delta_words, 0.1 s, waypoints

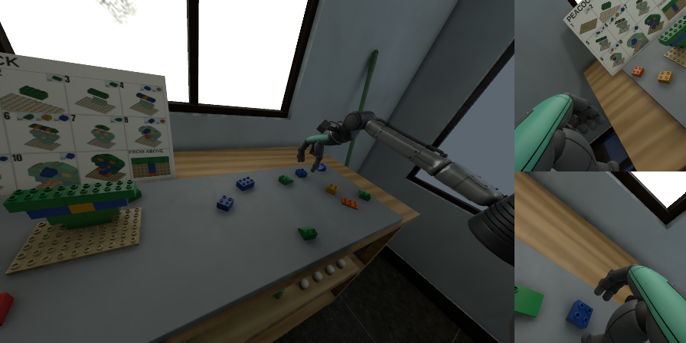R 237 270 549, 1 100 0, -41 0 91, 54, tips 15 12 124, 24 81 125, 6 81 125, -10 40 66, -21 39 60. L -478 125 -81, 0 100 -1, 37 -1 -93, 53, tips 15 -13 125, 21 -81 125, 4 -81 126, -12 -82 122, -27 -84 109. Base. Head -28 12. Camera 342, 10 52 85, 98 -18 0

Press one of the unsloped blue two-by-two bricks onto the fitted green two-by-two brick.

R left 1 tipaway 0 close 1t500500500i500500500m501500500r500500500l500500500 L right 0 tipaway 0 open 1t500500500i500500501m500500500r500500500 B500500500 E503499
